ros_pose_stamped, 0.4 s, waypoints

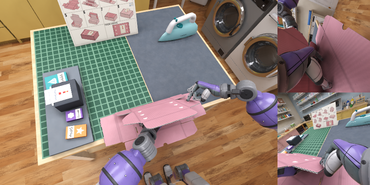R 391 -102 114, -17 76 -63, 99 12 -12, 0, tips 22 45 80, 19 41 122, 6 44 74, -10 40 66. L 383 85 15, 64 11 -76, -18 98 -1, 54, tips 14 0 124, 15 -94 125, 6 -44 74, -10 -40 66. Base. Camera 222 236 719, 40 -19 -90, -32 -95 6
right_pose: {position: {x: 0.3908, y: -0.1023, z: 0.1136}, orientation: {x: -0.617, y: -0.657, z: -0.245, w: 0.357}}
right_gripper: {position: 0.0000}
right_thumb: {thumb_x: 0.0224, thumb_y: 0.0455, thumb_z: 0.0796}
right_index: {index_x: 0.0189, index_y: 0.0409, index_z: 0.1218}
right_middle: {middle_x: 0.0064, middle_y: 0.0437, middle_z: 0.0745}
right_ring: {ring_x: -0.0102, ring_y: 0.0399, ring_z: 0.0660}
left_pose: {position: {x: 0.3829, y: 0.0853, z: 0.0145}, orientation: {x: -0.086, y: 0.933, z: 0.028, w: 0.348}}
left_gripper: {position: 0.0538}
left_thumb: {thumb_x: 0.0140, thumb_y: 0.0000, thumb_z: 0.1242}
left_index: {index_x: 0.0153, index_y: -0.0942, index_z: 0.1255}
left_middle: {middle_x: 0.0063, middle_y: -0.0435, middle_z: 0.0742}
left_ring: {ring_x: -0.0100, ring_y: -0.0403, ring_z: 0.0662}
base: {forward: 0.0000, left: 0.0000, turn_left: 0.000}

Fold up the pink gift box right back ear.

right_pose: {position: {x: 0.4443, y: -0.1021, z: 0.1332}, orientation: {x: -0.640, y: -0.624, z: -0.254, w: 0.370}}
right_thumb: {thumb_x: 0.0214, thumb_y: 0.0445, thumb_z: 0.0806}
right_index: {index_x: 0.0194, index_y: 0.0371, index_z: 0.1196}
right_middle: {middle_x: 0.0062, middle_y: 0.0434, middle_z: 0.0749}
right_ring: {ring_x: -0.0102, ring_y: 0.0399, ring_z: 0.0659}
left_pose: {position: {x: 0.3817, y: 0.0863, z: 0.0064}, orientation: {x: -0.088, y: 0.936, z: 0.032, w: 0.339}}
left_gripper: {position: 0.0387}
left_thumb: {thumb_x: 0.0202, thumb_y: -0.0050, thumb_z: 0.1253}
left_index: {index_x: 0.0173, index_y: -0.0930, index_z: 0.1268}
left_middle: {middle_x: 0.0063, middle_y: -0.0435, middle_z: 0.0743}
left_ring: {ring_x: -0.0100, ring_y: -0.0403, ring_z: 0.0664}
base: {forward: 0.0001, left: -0.0001, turn_left: 0.000}
